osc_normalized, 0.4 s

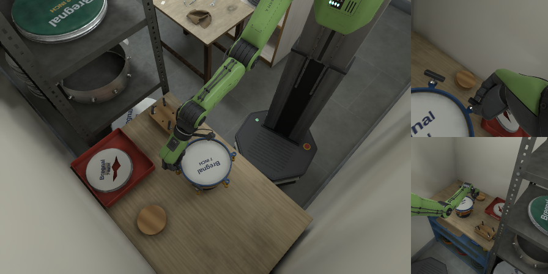R 686 -235 173, 4 -1 -100, 98 -19 4, 5, tips 16 37 124, 23 57 125, 6 56 125, -10 43 55. Base. Camera 941 57 1116, -38 -25 -89, -55 84 0

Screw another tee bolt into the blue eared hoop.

[0.000, 0.000, 0.000, 0.000, 0.000, 0.000, 0.79, -0.003, -0.146, 0.053, 0.008, 0.088, 0.028, 0.005, 0.084, 0.032, 0.000, 0.000, 0.000, 0.000, 0.000, 0.000]
